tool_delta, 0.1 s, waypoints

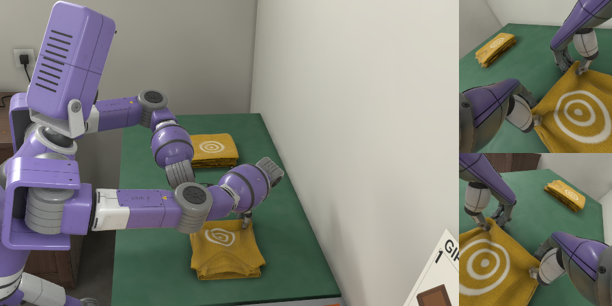R 84 965 1247, -2 96 -26, -33 24 91, 4, tips 17 41 121, 21 60 124, 4 61 124, -12 59 122. L -56 965 1231, 6 96 -26, -19 -25 -95, 5, tips 17 -40 121, 21 -60 125, 4 -60 124, -13 -58 121. Base. Camera 985, 2 50 87, 100 -4 0

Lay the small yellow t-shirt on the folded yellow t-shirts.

R500499500503500500496t500513495i500489497m501493499r500497499 L499502500499500500495t500489496i500510497m500505498r500502500 B500500500
